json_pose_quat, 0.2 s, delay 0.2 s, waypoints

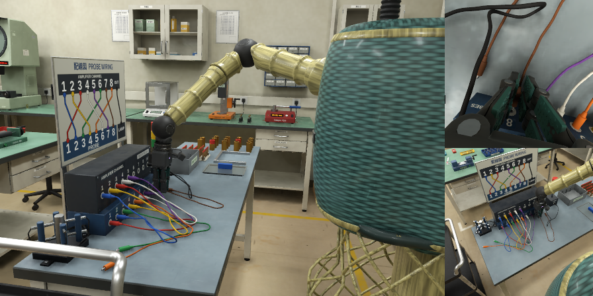R 733 -243 43, 5 1 -100, -4 100 1, 11. Base. Camera 256 945 492, 19 -95 -22, -98 -21 3
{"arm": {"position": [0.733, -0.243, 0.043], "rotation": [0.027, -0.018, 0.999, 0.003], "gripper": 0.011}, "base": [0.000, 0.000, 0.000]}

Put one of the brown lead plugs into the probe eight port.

{"arm": {"position": [0.751, -0.243, 0.043], "gripper": 0.000}, "base": [0.000, 0.000, 0.001]}
